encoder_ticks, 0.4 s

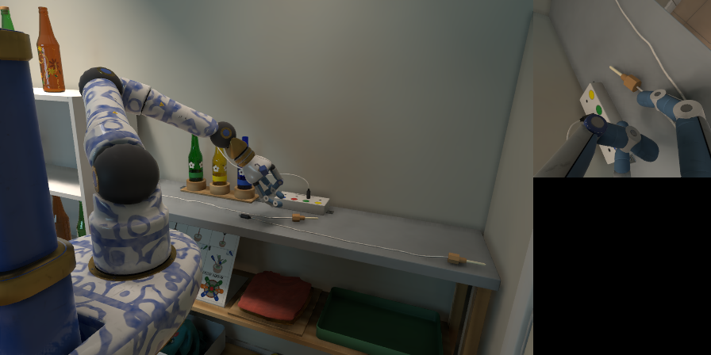R joints -58 64 -75 120 53 23 -141, 524 -140 77, 29 -64 -72, -9 72 -68, 41, tips 0 28 102, 25 15 146, -25 14 146. Torso joints 464. Base. Camera -408 -462 424, 89 36 -28, 38 -92 2
1383,2777,1191,3415,2649,2309,445,41,0,28,102,25,15,146,-25,14,146,464,0,0,2048

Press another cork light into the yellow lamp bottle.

1386,2814,1193,3404,2605,2323,411,41,0,28,101,25,15,146,-25,14,146,463,0,0,2048
